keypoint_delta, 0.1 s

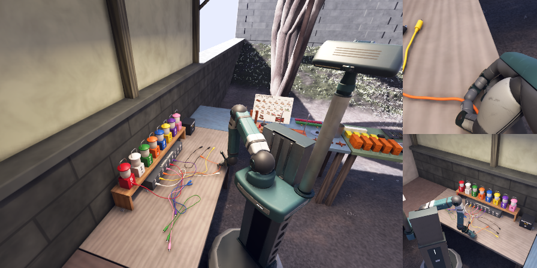R 155 987 1190, -67 69 28, 63 33 70, 0, tips 19 36 106, 20 49 108, 7 44 64. Base. Camera 1752, 1 51 86, 100 -2 0

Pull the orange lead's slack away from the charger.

R499500500500500500500500500t499500499i499504499m500500503 B500500500
